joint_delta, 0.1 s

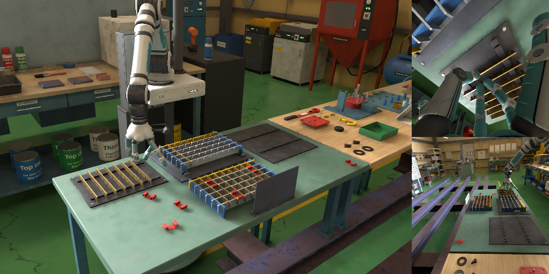R joints 37 35 103 0 43 52, 487 -325 66, 0 0 -100, 0 -100 0, 14, tips 0 -15 146, 112 -36 129, 9 12 147, -9 12 146, -112 -37 130. Torso joints 721. Base. Camera 1586 -851 703, -73 55 -41, 59 81 3

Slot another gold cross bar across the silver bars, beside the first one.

R507523491497483495501i500500500m500501499r500500500l500501501 B500500500
